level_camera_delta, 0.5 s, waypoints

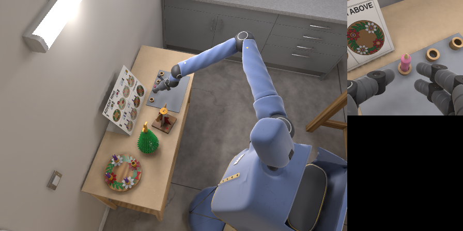R -99 1457 1062, -42 80 43, 71 -1 70, 32, tips 0 -28 176, 15 27 178, -15 26 178. Base. Camera 1576, 1 87 49, 100 -1 0

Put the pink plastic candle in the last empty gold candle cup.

R473542524500500500501t500500500i500500500m500499500 B500500500
